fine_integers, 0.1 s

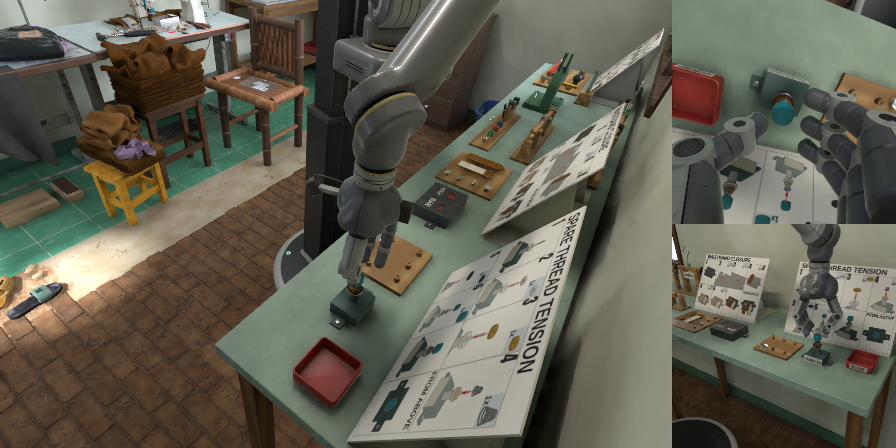R 493 -416 125, 0 0 -100, -53 85 0, 33, tips 0 -28 175, 30 27 178, 0 27 178, -30 27 178. Camera 825 -748 603, -59 48 -65, 58 81 8
49293,-41603,12479,8624,-30184,-44,3257,0,-2846,17524,3034,2741,17777,0,2740,17777,-3034,2739,17776

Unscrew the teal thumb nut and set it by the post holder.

49301,-41612,10664,7432,-30500,-48,2802,0,-2606,17549,3034,2441,17777,0,2440,17776,-3034,2439,17776
